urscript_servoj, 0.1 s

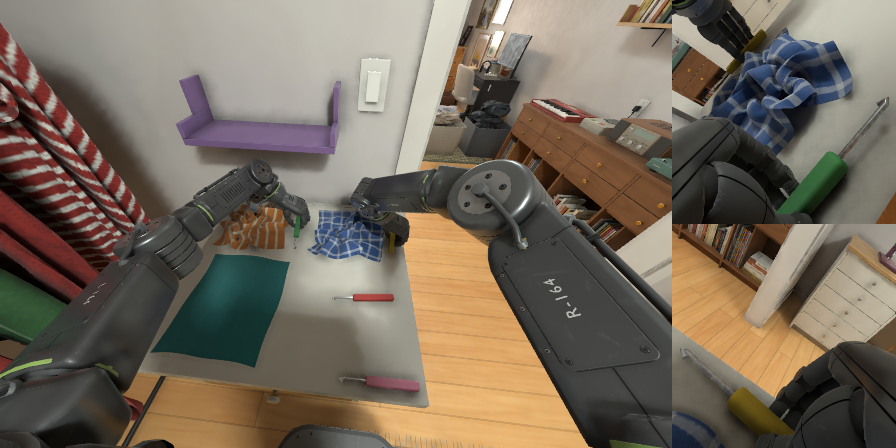R joints 101 -3 -141 57 -79 79 -33, 625 -100 840, 16 0 -99, 0 -100 0, 11, tips 14 28 105, 17 53 105, 3 51 105, -10 49 103, -23 49 92. L joints 73 27 -70 44 105 -75 -82, 643 197 838, 9 0 -100, 0 100 0, 11, tips 13 -26 105, 18 -50 106, 3 -49 106, -10 -48 103, -24 -46 92. Torso joints 657. Base. Head 6 43. Camera 139 34 1334, 72 6 -69, 10 -99 2
servoj([1.7673, -0.0525, -2.4651, 0.9974, -1.3702, 1.3758, -0.5799]) # right
rq_move(220) # right
set_thumb([0.014, 0.028, 0.105]) # right
set_index([0.017, 0.053, 0.105]) # right
set_middle([0.003, 0.051, 0.105]) # right
set_ring([-0.010, 0.049, 0.103]) # right
set_little([-0.023, 0.049, 0.092]) # right
servoj([1.2751, 0.4627, -1.2150, 0.7640, 1.8312, -1.3088, -1.4335]) # left
rq_move(220) # left
set_thumb([0.013, -0.026, 0.105]) # left
set_index([0.018, -0.050, 0.106]) # left
set_middle([0.003, -0.049, 0.106]) # left
set_ring([-0.010, -0.048, 0.103]) # left
set_little([-0.024, -0.046, 0.092]) # left
set_torso([0.657])
set_base([0.000, 0.000, 0.0000])
set_head([0.0992, 0.7510])

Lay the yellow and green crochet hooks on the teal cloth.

servoj([1.8555, -0.0314, -2.4762, 1.1100, -1.3355, 1.3760, -0.5474]) # right
rq_move(255) # right
set_thumb([0.013, 0.043, 0.100]) # right
set_index([0.017, 0.045, 0.103]) # right
set_middle([0.003, 0.048, 0.104]) # right
set_ring([-0.010, 0.047, 0.102]) # right
servoj([1.2894, 0.5501, -1.2566, 0.9295, 1.8618, -1.2852, -1.3471]) # left
rq_move(255) # left
set_thumb([0.013, -0.042, 0.100]) # left
set_index([0.017, -0.040, 0.102]) # left
set_middle([0.003, -0.045, 0.104]) # left
set_ring([-0.011, -0.045, 0.102]) # left
set_torso([0.658])
set_base([0.000, 0.000, 0.0001])
set_head([0.1004, 0.7508])
